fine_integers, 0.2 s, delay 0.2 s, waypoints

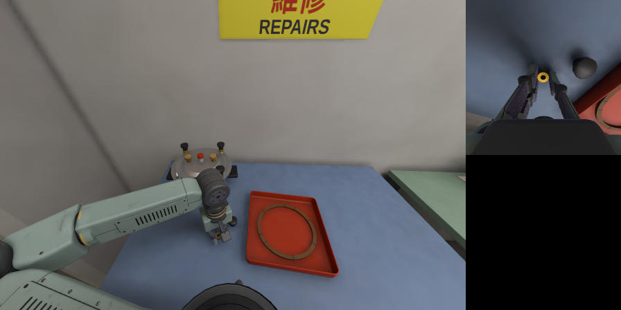R 500 34 21, 1 0 -100, 38 -93 0, 19. Base. Camera 242 -4 561, 79 -4 -61, -5 -100 0
49960,3370,2111,30811,6047,78,1934,0,0,0

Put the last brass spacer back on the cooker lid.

49960,3370,3860,30865,5978,-21,1279,37,16,0
